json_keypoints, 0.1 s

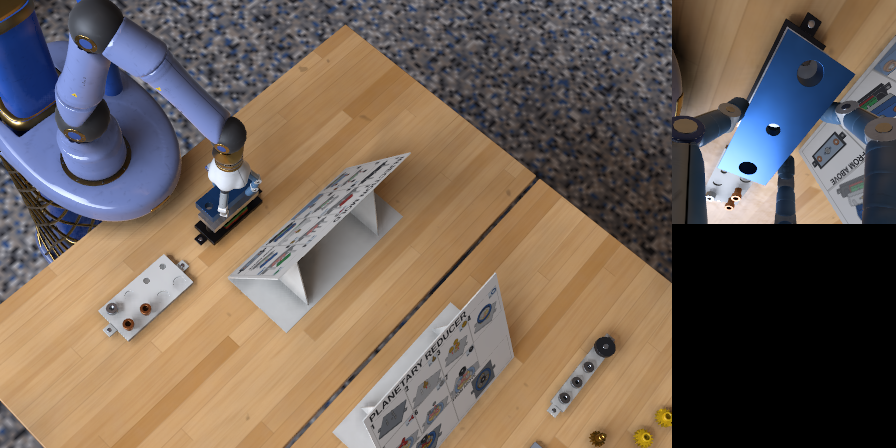R 357 142 135, 1 0 -100, 100 0 1, 69, tips 0 -44 149, 35 23 146, -35 23 147. Base. Camera 972 -423 1734, -22 38 -90, 73 67 11
{"arm": {"points": [356.5, 142.4, 254.6, 312.8, 141.9, 134.3, 401.9, 142.0, 135.0], "thumb": [0.0, -44.2, 149.2], "index": [34.9, 23.0, 146.4], "middle": [-34.8, 22.9, 146.8]}, "base": [0.0, 0.0, 0.000]}

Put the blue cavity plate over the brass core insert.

{"arm": {"points": [355.7, 145.6, 254.3, 319.2, 145.7, 134.2, 393.1, 145.7, 134.5], "thumb": [0.0, -32.3, 147.5], "index": [31.1, 15.1, 145.4], "middle": [-31.6, 15.8, 145.7]}, "base": [0.1, 0.0, 0.000]}
